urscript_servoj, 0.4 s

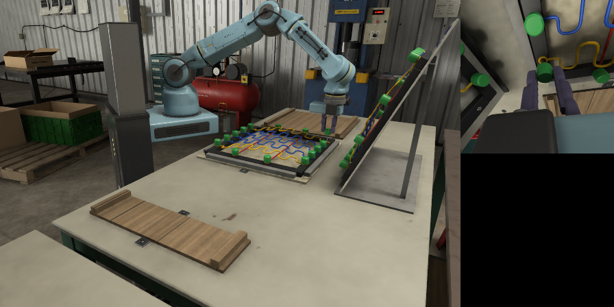R joints 37 57 -32 78 16 64 55, 419 -502 67, 0 0 -100, -51 86 0, 21. Torso joints 545. Base. Camera -365 -1263 375, 43 83 -36, 89 -46 0
servoj([0.6435, 0.9981, -0.5653, 1.3572, 0.2768, 1.1174, 0.9630])
rq_move(181)
set_torso([0.545])
set_base([0.000, 0.000, 0.0000])

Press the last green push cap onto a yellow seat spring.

servoj([0.6392, 1.0093, -0.5615, 1.3497, 0.2846, 1.1116, 0.9714])
rq_move(255)
set_base([0.000, 0.000, -0.0001])
